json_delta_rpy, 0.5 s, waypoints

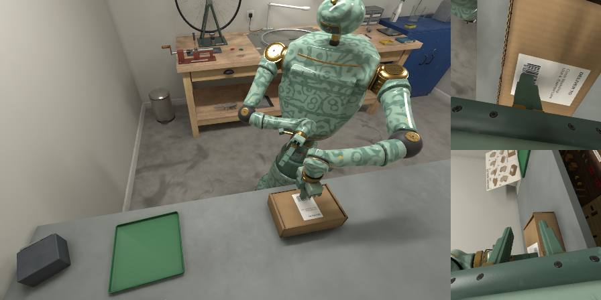R 447 3 136, 96 -8 -26, -28 -26 -92, 44. L 529 128 85, 1 1 -100, 73 69 1, 0. Base. Camera 1071 130 824, -58 -39 -72, -54 84 -3

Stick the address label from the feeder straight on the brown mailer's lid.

{"right": {"position": {"x": 0.6, "y": 0.0, "z": -0.2}}, "left": {"position": {"x": 20.1, "y": 18.9, "z": 8.6}, "rotation": {"roll": 0.1, "pitch": 0.4, "yaw": 0.0}}}
